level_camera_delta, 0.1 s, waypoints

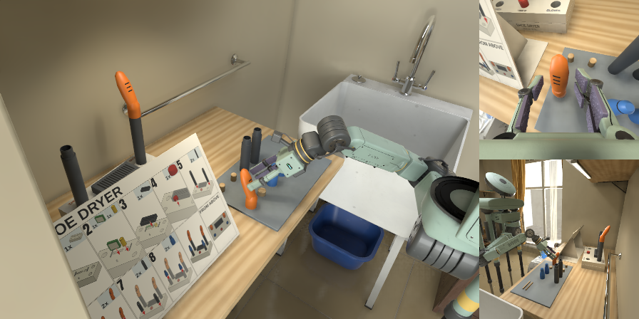R 84 608 709, -70 71 10, 26 13 96, 56. Base. Camera 1514, 4 61 79, 100 -6 0

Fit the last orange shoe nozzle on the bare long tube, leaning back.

R477522501500500500500 B501499500
